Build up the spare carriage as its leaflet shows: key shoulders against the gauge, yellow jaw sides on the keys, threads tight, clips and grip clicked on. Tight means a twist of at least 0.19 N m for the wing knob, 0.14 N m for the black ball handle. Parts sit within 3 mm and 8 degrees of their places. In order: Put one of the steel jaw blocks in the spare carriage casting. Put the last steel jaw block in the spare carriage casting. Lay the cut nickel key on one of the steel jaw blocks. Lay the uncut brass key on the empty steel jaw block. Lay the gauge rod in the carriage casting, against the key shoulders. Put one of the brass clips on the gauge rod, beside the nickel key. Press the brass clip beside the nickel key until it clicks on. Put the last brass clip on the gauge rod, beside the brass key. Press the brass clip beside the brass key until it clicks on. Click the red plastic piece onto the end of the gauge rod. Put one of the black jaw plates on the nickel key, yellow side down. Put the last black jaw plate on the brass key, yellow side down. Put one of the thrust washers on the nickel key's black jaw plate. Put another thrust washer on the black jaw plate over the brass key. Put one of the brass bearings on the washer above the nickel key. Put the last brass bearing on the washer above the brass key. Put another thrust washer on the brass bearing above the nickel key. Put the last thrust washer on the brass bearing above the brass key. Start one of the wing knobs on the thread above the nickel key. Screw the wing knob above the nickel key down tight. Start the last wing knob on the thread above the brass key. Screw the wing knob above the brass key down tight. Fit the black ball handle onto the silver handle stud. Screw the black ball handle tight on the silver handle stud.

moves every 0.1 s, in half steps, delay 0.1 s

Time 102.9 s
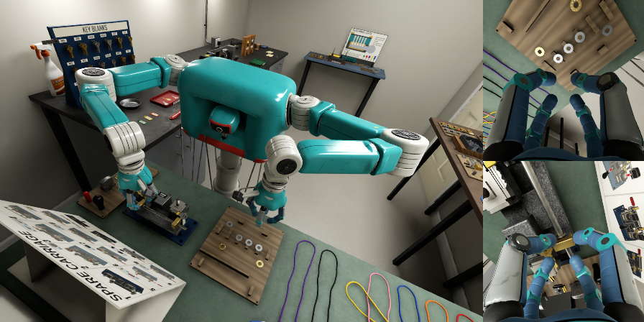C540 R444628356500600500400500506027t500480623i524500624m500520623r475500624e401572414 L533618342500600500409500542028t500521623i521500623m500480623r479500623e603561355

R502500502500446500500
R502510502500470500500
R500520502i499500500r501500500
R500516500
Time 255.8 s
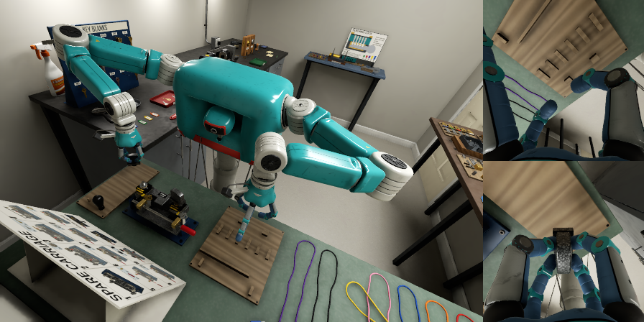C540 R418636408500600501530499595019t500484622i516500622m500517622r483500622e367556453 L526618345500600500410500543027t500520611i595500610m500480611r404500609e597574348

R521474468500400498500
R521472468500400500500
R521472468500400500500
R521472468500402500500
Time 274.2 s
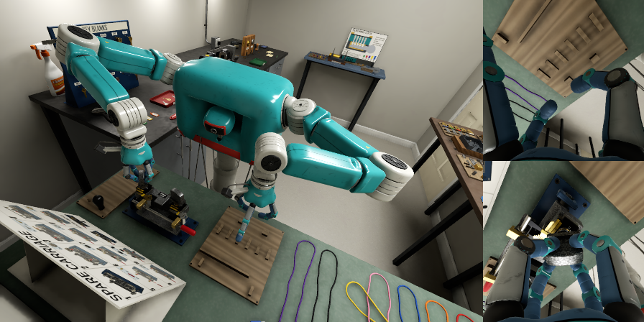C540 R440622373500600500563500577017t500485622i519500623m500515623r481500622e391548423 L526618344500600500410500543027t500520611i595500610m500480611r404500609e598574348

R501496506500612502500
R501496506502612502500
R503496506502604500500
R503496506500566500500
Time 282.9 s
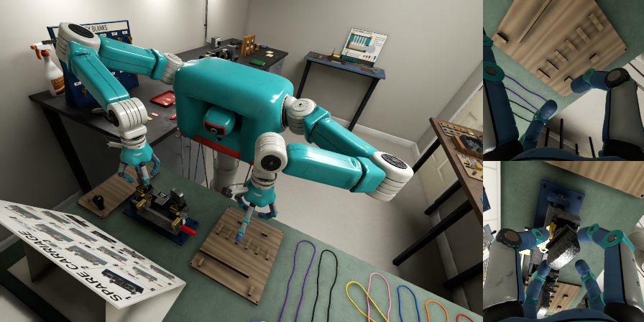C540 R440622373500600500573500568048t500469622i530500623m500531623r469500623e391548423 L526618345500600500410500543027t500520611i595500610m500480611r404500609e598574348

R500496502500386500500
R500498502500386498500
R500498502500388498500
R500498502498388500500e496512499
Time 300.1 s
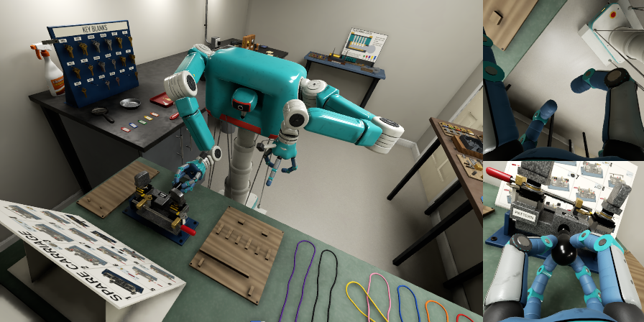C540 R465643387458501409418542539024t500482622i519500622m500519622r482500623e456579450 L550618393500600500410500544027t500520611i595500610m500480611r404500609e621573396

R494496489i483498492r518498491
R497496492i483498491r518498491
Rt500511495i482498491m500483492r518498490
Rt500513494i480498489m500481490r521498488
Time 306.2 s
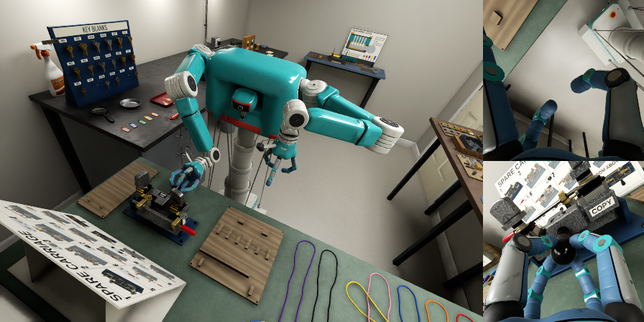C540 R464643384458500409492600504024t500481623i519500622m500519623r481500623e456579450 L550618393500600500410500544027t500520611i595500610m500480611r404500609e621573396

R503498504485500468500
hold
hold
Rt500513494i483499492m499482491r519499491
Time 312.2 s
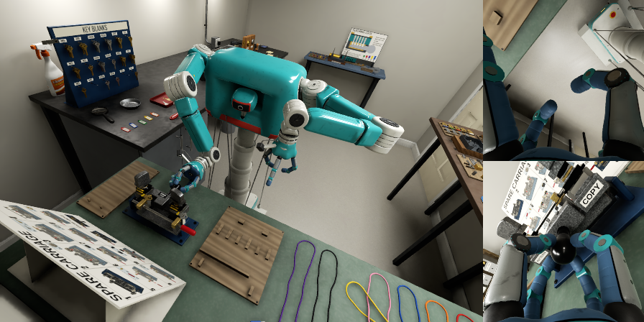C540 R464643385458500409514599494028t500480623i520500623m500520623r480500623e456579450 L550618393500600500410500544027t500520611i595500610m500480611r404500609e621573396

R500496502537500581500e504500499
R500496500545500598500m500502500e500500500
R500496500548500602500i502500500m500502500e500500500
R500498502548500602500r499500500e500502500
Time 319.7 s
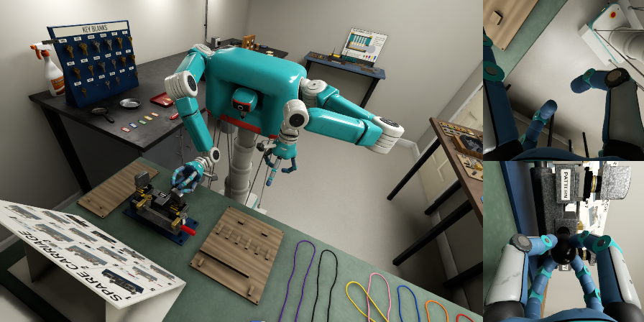C540 R464643384458500409435430529025t500481623i519500623m500519623r481500623e456578450 L550618393500600500410500544027t500520611i595500610m500480611r404500609e621573396

R502498502452500398500e502504500
R502498502452500398500i479500489e502504500
R500498502452500398500e500502500
R500498502452500398500e500502500
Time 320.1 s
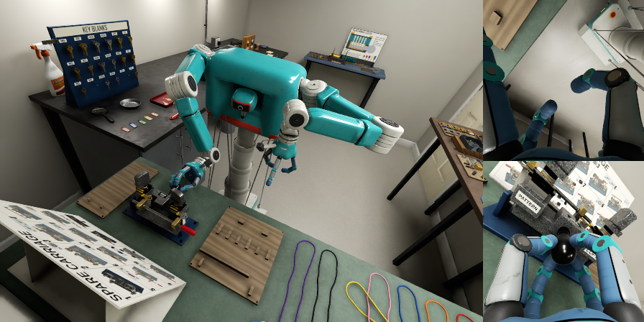C540 R464643384458500409411517541024t500481622i519500623m500519623r481500623e457579450 L550618393500600500410500544027t500520611i595500610m500480611r404500609e621573396

R502498502452500398500e502502500
R502498502452500398500e502502500
R500498502452498398500e500502500
R500498502452498398500e500502500
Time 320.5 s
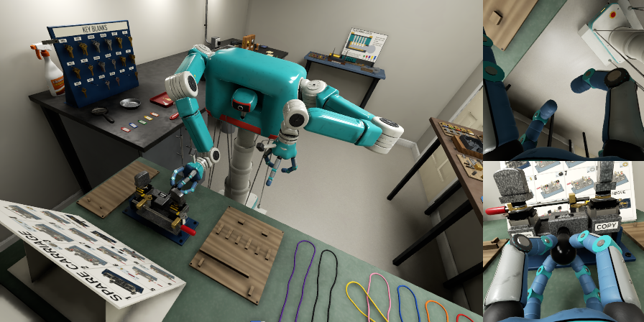C540 R464643384458500409445579525024t500481622i519500623m500519623r481500623e457579450 L550618393500600500410500544027t500520611i595500610m500480611r404500609e621573396

R502498502457500405500e500502500
R502498502473500439500e502502500
hold
hold
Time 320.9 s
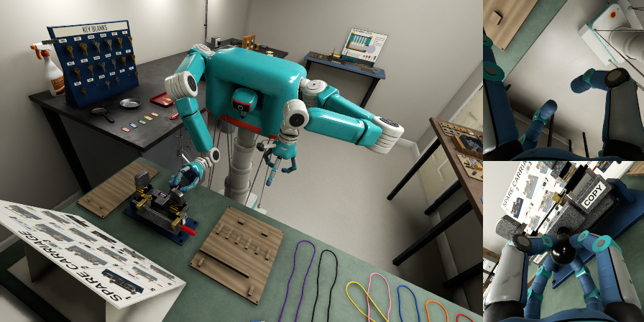C540 R464643384458500409514599494024t500481622i519500623m500519623r481500623e457579450 L550618393500600500410500544027t500520611i595500610m500480611r404500609e621573396

hold
Rt500507497i489500495m500489495r511500495
Rt500501500i499500500m500499500r501500500
Rt500498500i501500500m500501500r499500500
R500498502505500509500t500497500i502500500m500503500r497500500
R500498502521500543500t500497499i503500499m500503499r497500499e500500500
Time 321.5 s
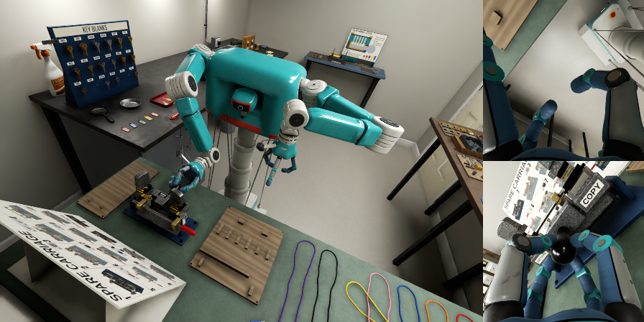C540 R464643384458500409515599493026t500480623i520500623m500520623r480500623e457579450 L550618393500600500410500544027t500520611i595500610m500480611r404500609e621573396

R500496502537500581500e498502500
R500496502545500598500i502500500m500502500r498500500e498502500
R500496500548500602500t500499500i502500500m500502500e498500500
R500496500548500602500t500499501r498500501e498500500
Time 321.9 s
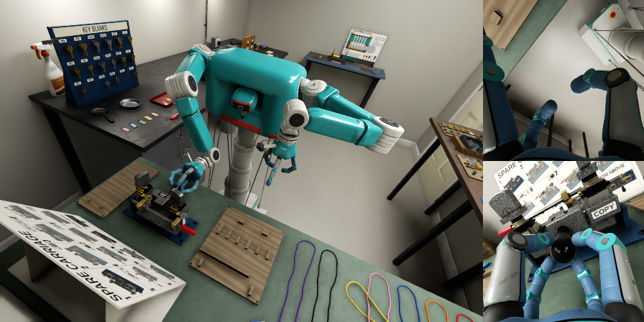C540 R464643384458500409474596512032t500477622i522500623m500522623r478500622e457578450 L550618393500600500410500544027t500520611i595500610m500480611r404500609e621573396

R500496502546500602500m500502500e500502500
R500496502546500602500i501500500e500502500
R500498502548500602500e500502500
R500496502548500602500e500500500
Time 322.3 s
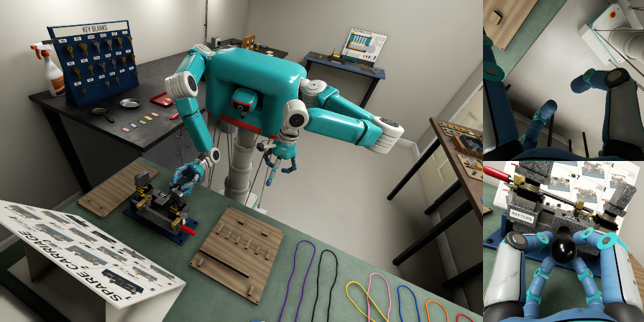C540 R464643384458500409418542538035t500476623i524500623m500524623r476500623e457579450 L550618393500600500410500544027t500520611i595500610m500480611r404500609e621573396

R500498502548500602500e500502500
R500498502548500602500e500502500
R500498502548500602500e500502500
R500496502548500602500e500500500
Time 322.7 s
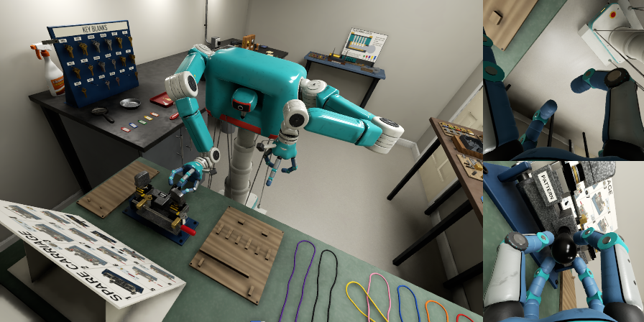C540 R464643384458500409421450536036t500476623i524500623m500525623r476500623e457579450 L550618393500600500410500544027t500520611i595500610m500480611r404500609e621573396

R500496502545500594500e498500500
R502496500527500561500
hold
hold
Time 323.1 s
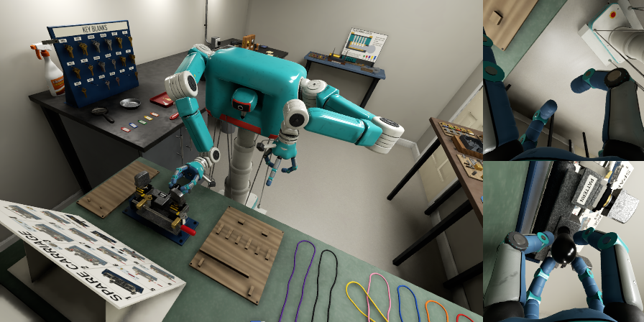C540 R464643384458500409469406514036t500476623i524500623m500525623r476500623e457578450 L550618393500600500410500544027t500520611i595500610m500480611r404500609e621573396

R498496502500500500500
hold
Rt500504500i497500500m500497500r505500500
Rt500505500i496500500m500496500
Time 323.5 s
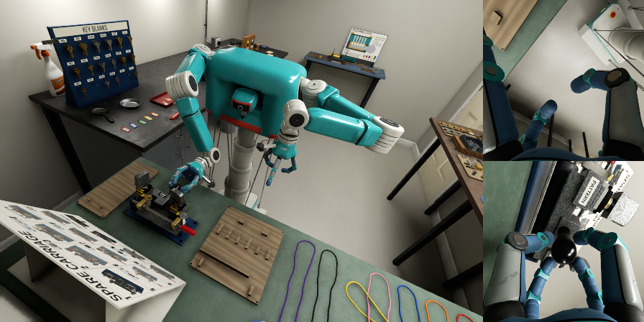C540 R464643384458500409471405514036t500476623i524500623m500525623r476500623e457578450 L550618393500600500410500544027t500520611i595500610m500480611r404500609e621573396

R502498502500500498500t500505500i496500500r506500500
Rt500505500i496500500m500496500r506500500
Rt500500499i496500500m500496500r501500499
R500496502498500498500t500502499i499500500m500499500r503500499
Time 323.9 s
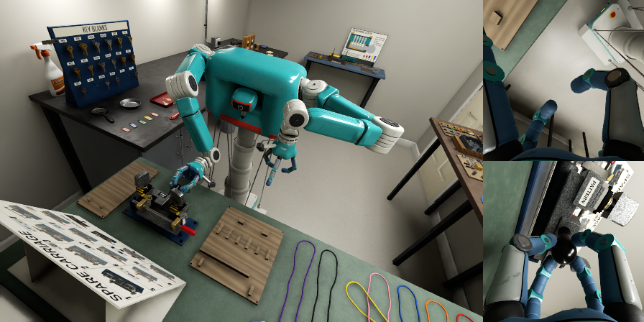C540 R464643384458500409470406514028t500480624i521500623m500522623r480500624e457578450 L550618393500600500410500544027t500520611i595500610m500480611r404500609e621573396

R500496500495500491500t500507497i491500496m500491496r511500495
R500498500479500457500t500513494i485500492m500485492r518500491e496502501
R500496502464500421500t500512495i485500493m500486493r517500492e496498501
R502496502455500402500e500500500
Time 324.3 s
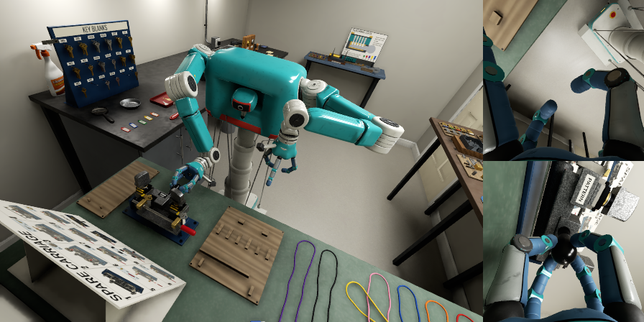C540 R464643384458500409457412520025t500481623i520500623m500520623r481500623e457579450 L550618393500600500410500544027t500520611i595500610m500480611r404500609e621573396

R500496502452500398500e502500500
R501496504452500398500e500500500
R501496504452500398500t500510495e500500500
R500498502452500398500t500512494i484500492m500484492r518500491e502502500
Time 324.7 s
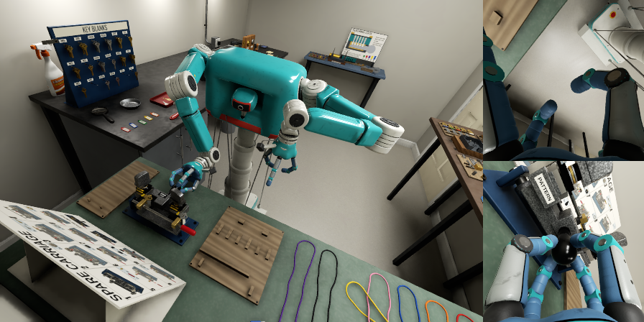C540 R464643384458501409412475540025t500482623i520500623m500520622r481500623e456578450 L550618393500600500410500544027t500520611i595500610m500480611r404500609e621573396

R500498502452500398500t500513493i482500491m500482491r519500490e502502500
R501498504452502398500t500512495i484500492m500484493r517500492e498504500
R501498504452502398500t500511495i485500493m500486493r516500492e500504500
R499498504452500398500t500512494i483500491m500483492r518500491e502500500
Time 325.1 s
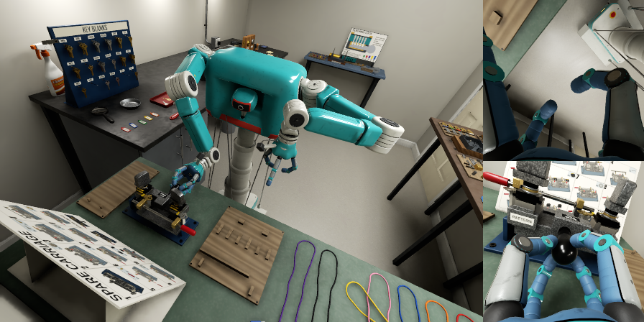C540 R464643384458500409425556535025t500482623i520500623m500520622r482500623e456579450 L550618393500600500410500544027t500520611i595500610m500480611r404500609e621573396

R499498504452500398500t500514493i481500490m500482491r520500490e502500500
R501498504452500398500i480500490m500481490r521500489e498504500
R501498504457500405500e498500500
R501500504473500439500t500514493e502502500
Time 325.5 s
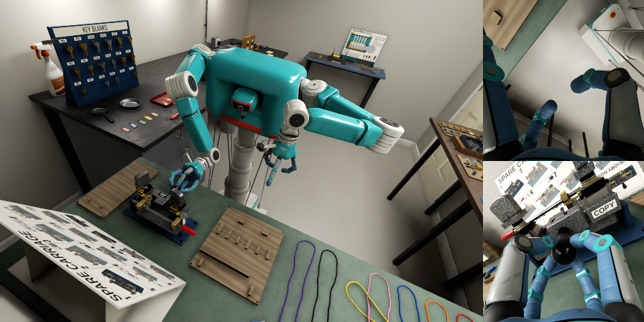C540 R464643384458500409479597509025t500482623i519500622m500520622r482500623e457579450 L550618393500600500410500544027t500520611i595500610m500480611r404500609e621573396

hold
hold
hold
Rt500507497i490500496m500490496r511500496
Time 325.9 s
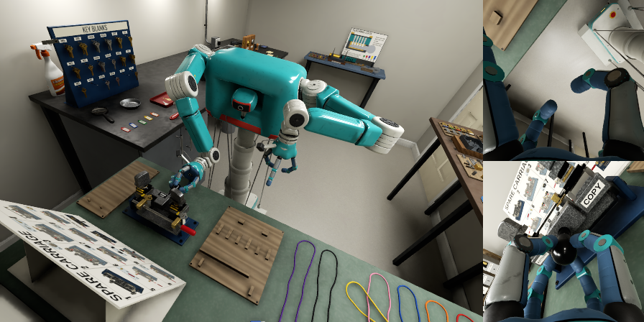C540 R464643384458499409515599493025t500482623i520500622m500520622r482500623e457579450 L550618393500600500410500544027t500520611i595500610m500480611r404500609e621573396

Rt500499500i499500500m500499500r501500500
R501500504502500502500t500498500i501500500m500501500r499500500
R500498502505500509500t500498500i503500500m500503500r498500500
R500498502521500545500t500497499i504500499m500504499r497500499e500502500
R500498502537500581500e500504500
R500496500545500598500i501500500m500501500e498502500
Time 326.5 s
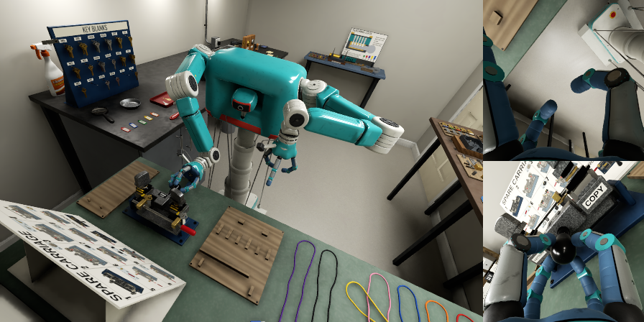C540 R464643384458500409508600496030t500479623i522500623m500522623r479500624e457578450 L550618393500600500410500544027t500520611i595500610m500480611r404500609e621573396

R500496500548500602500e498500500
R500496502548500602500t500499501i500500501m500500501r498500501e498500500
R500498502548500602500r498500501e500502500
R500496502548500602500i501500500r498500500e498500500
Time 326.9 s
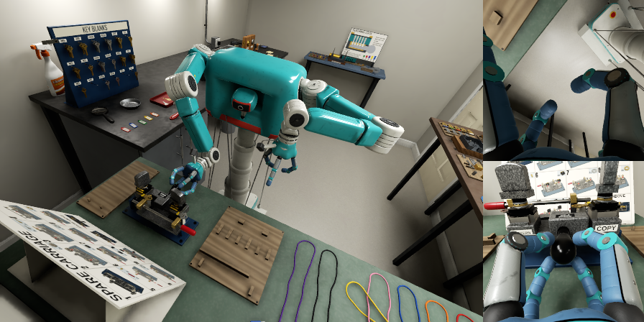C540 R464643384458500409433568531034t500477623i524500623m500524622r477500623e457578450 L550618393500600500410500544027t500520611i595500610m500480611r404500609e621573396

R500498502548500602500t500499500i501500500m500501500e500502500
R500496502548500602500e498500500
R502498502548500602500e500502500
R502498502548500602500e500502500
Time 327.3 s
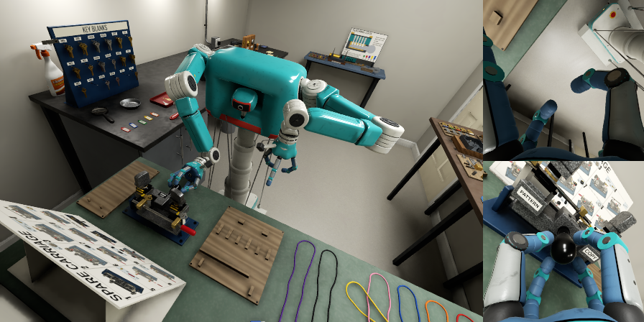C540 R464643384458500409409500542035t500476623i524500623m500524623r476500623e456578450 L550618393500600500410500544027t500520611i595500610m500480611r404500609e621573396

R502496502548498602500e500498500
R500496502548498602500e500498500
R500496502543500595500e500504500
R500498502527500559500
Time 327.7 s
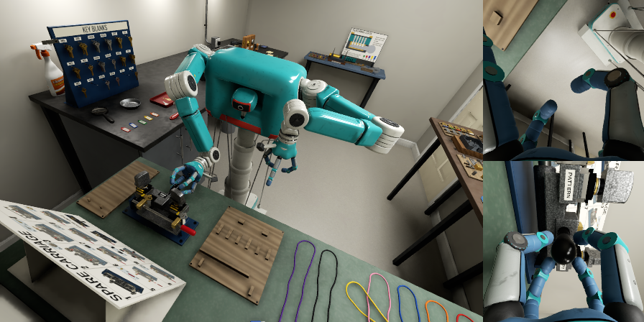C540 R464643384458501409439425527036t500475623i525500623m500525623r475500623e456578450 L550618393500600500410500544027t500520611i595500610m500480611r404500609e621573396

R500498500509500521500
hold
R500496502500500500500
R500496502
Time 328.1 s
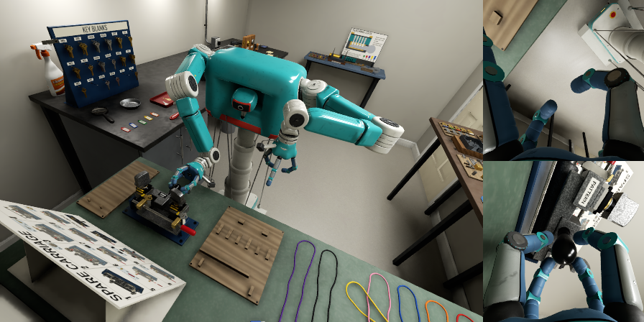C540 R464643384458500409470405514036t500475623i525500623m500525623r475500623e457578450 L550618393500600500410500544027t500520611i595500610m500480611r404500609e621573396

Rt500504500i496500500m500497500r504500500
Rt500505500m500496500r505500500
Rt500505500i495500500
Rt500505500i495500500m500496500r505500500
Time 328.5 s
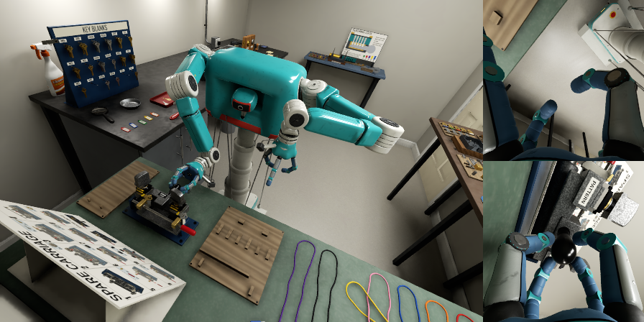C540 R464643384458500409470405513032t500478623i523500623m500523623r477500623e457578450 L550618393500600500410500544027t500520611i595500610m500480611r404500609e621573396

R500498502500500498500t500505500i495500500m500496500r505500500
Rt500500499i500500499m500495500r501500500
R500496502495500493500t500505497i492500496m500493497r508500496
R500496500479500457500t500511494i484500492m500485492r516500492e496502501
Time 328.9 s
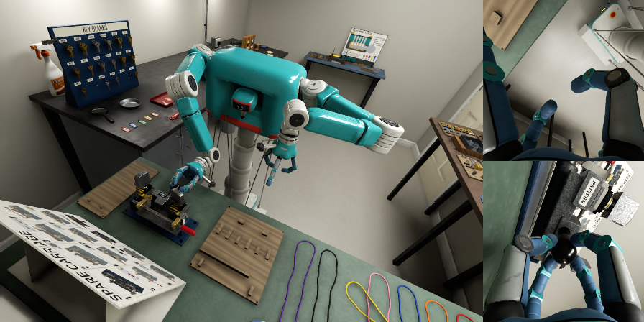C540 R464643384458501409470406513027t500481624i520500624m500521624r480500624e457578450 L550618393500600500410500544027t500520611i595500610m500480611r404500609e621573396

R500498500461500419500t500516492i478500488m500480488r522500488e502504500
R500498502455500402500i479500489m500481489r520500489e502500500
R500498502452500398500m500481490e500502500
R501498504452500398500e500502500
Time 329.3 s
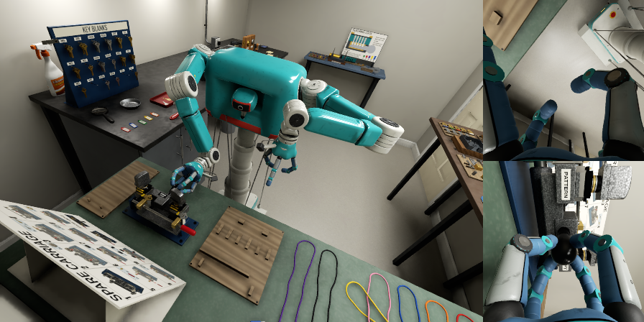C540 R464643384458500409435430530024t500482623i519500622m500519622r482500623e457578450 L550618393500600500410500544027t500520611i595500610m500480611r404500609e621573396

R501498504452500398500e500502500
R501498504452500398500e500502500
R501498504452500398500e500502500
R501498504454500398500e500500500
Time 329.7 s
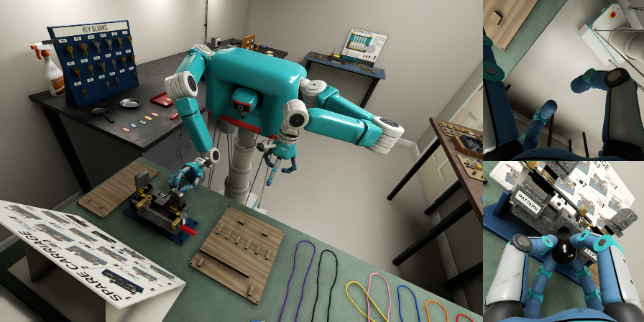C540 R464643384458500409410517541024t500482623i519500622m500519622r482500623e457579450 L550618393500600500410500544027t500520611i595500610m500480611r404500609e621573396

R501498504454500398500e500500500
R501498504452500398500e502502500
R501498504452500398500e502502500
R501498504454500398500e500500500
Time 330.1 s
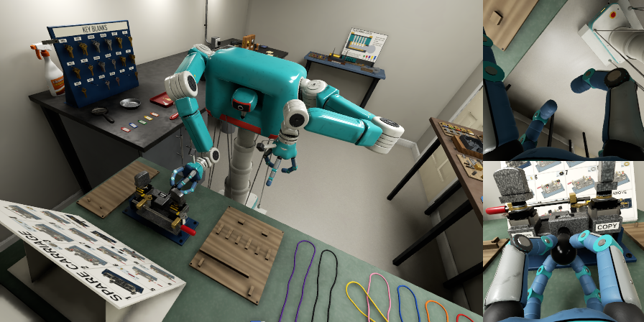C540 R464643384459500409452585522024t500482623i519500622m500519622r482500623e457578450 L550618393500600500410500544027t500520611i595500610m500480611r404500609e621573396

R501498504457500405500e500502500
R501498504473500439500
Re502500500
hold
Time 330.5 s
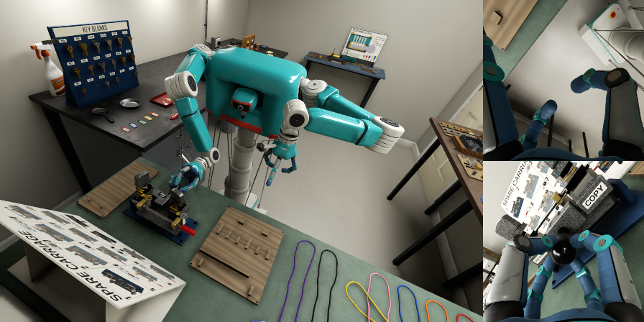C540 R464643384459500409513599494024t500482623i519500622m500519622r482500623e456579450 L550618393500600500410500544027t500520611i595500610m500480611r404500609e621573396

hold
Rt500511495i485499493m500486493r516499492
Rt500504499i495500498m500495498r506500498
Rt500499500i501500500m500501500r499500500
R500498502503500506500t500498500i502500500m500502500r498500500
R500498502516500536500t500497500i503500500m500503500r497500500e498504500
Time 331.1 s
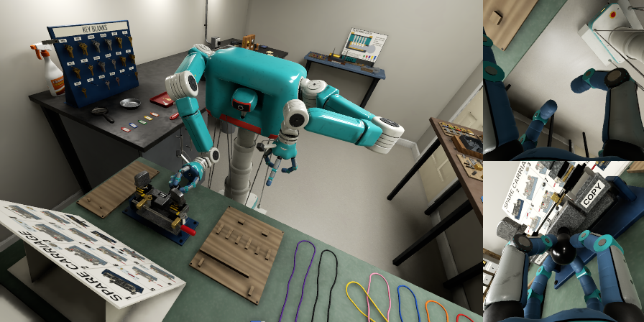C540 R464643384459500409514599494026t500480623i520500623m500520623r480500623e457578450 L550618393500600500410500544027t500520611i595500610m500480611r404500609e621573396

R500498502530500566500m500503500e496504501
R500498502536500579500t500498500i502500500m500502500e498502500
R500496502537500581500e500500500
R502496502539500583500i501500500r498500500e500500500
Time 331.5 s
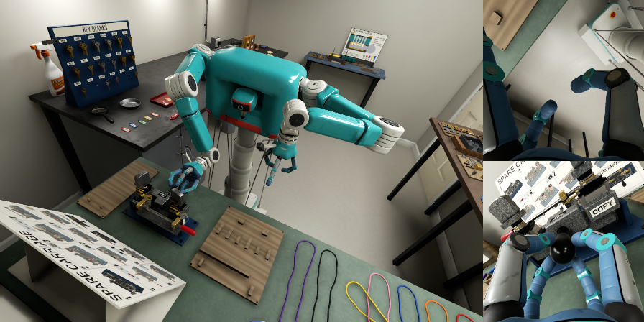C540 R464643384459500409481598509032t500478623i522500623m500523623r478500623e457578450 L550618393500600500410500544027t500520611i595500610m500480611r404500609e621573396

R500496500536500577500t500499500i501500500m500501500e500500500
R500496500521500547500i501500500
R500498502507500517500t500499500
hold
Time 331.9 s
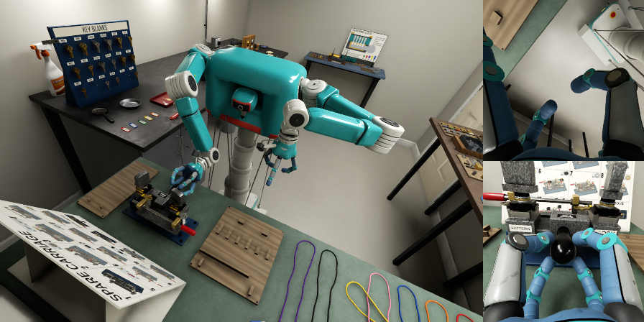C540 R464643384458500409431565532034t500476623i523500623m500524623r476500623e457578450 L550618393500600500410500544027t500520611i595500610m500480611r404500609e621573396

Rm500501501
Rt500505500i497500501m500497501r504500500
Ri496500501m500496501r505500500
R502496502500500498500t500505500i496500500m500495500r505500500
Rt500501500i494500500m500494500r505500500
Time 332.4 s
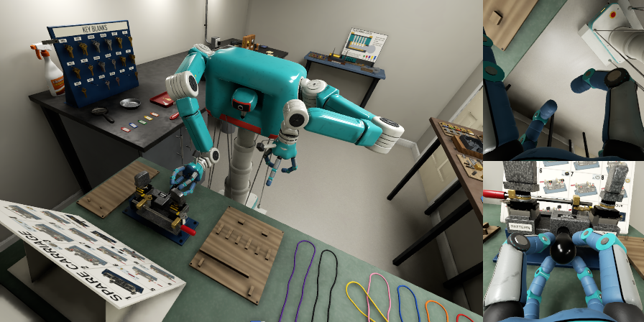C540 R464643384458500409430564532031t500479623i522500623m500523624r478500623e457578450 L550618393500600500410500544027t500520611i595500610m500480611r404500609e621573396

Ri494500500m500494500r505500500
Rt500504498i495500498m500495498r505500498
R500498500497500492500t500511495i487500493m500487493r513500493
R500498500482500464500t500516492i480500488m500480488r520500488e496504501
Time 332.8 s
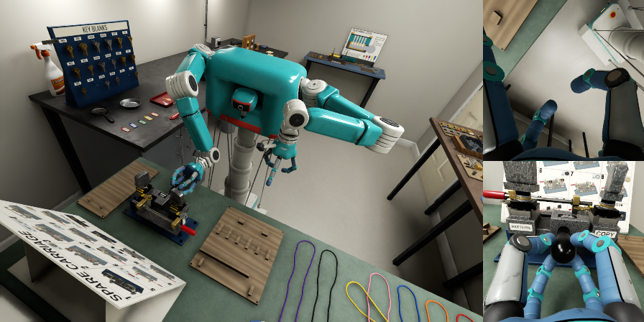C540 R464643384458500409431565532027t500480623i520500624m500519624r480500624e457578450 L550618393500600500410500544027t500520611i595500610m500480611r404500609e621573396

R500498502470500436500t500516492i478500488m500479488r521500488e500502500
R500498502464500421500i479500489e500500500
R501496504461500417500r519500490e500500500
R501496504461500415500t500515493e500500500
